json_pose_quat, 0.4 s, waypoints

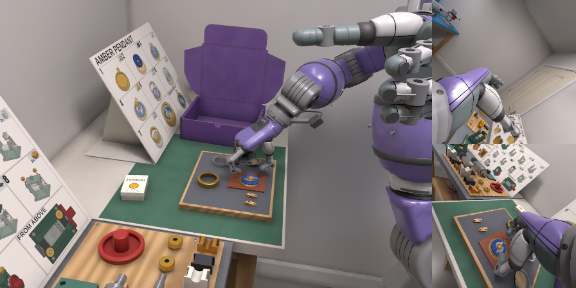R 445 -123 38, 5 2 -100, 94 35 5, 29, tips 16 16 107, 16 78 108, 7 44 74, -10 40 66. L 434 349 458, 93 36 -2, 36 -93 -3, 96, tips 15 12 123, 21 -106 124, 4 -106 125, -13 -107 122. Base. Camera 536 660 540, -1 -88 -48, -100 -2 5
{"right": {"position": [0.445, -0.123, 0.038], "rotation": [0.013, 0.571, 0.821, 0.021], "gripper": 0.029, "thumb": [0.016, 0.016, 0.107], "index": [0.016, 0.078, 0.108], "middle": [0.007, 0.044, 0.074], "ring": [-0.010, 0.040, 0.066]}, "left": {"position": [0.434, 0.349, 0.458], "rotation": [0.140, -0.703, -0.119, -0.687], "gripper": 0.096, "thumb": [0.015, 0.012, 0.123], "index": [0.021, -0.106, 0.124], "middle": [0.004, -0.106, 0.125], "ring": [-0.013, -0.107, 0.122]}, "base": [0.000, 0.000, 0.000]}

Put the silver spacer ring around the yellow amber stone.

{"right": {"position": [0.483, -0.169, 0.050], "rotation": [0.005, 0.536, 0.844, 0.011], "gripper": 0.030, "index": [0.015, 0.077, 0.107], "ring": [-0.010, 0.040, 0.065]}}
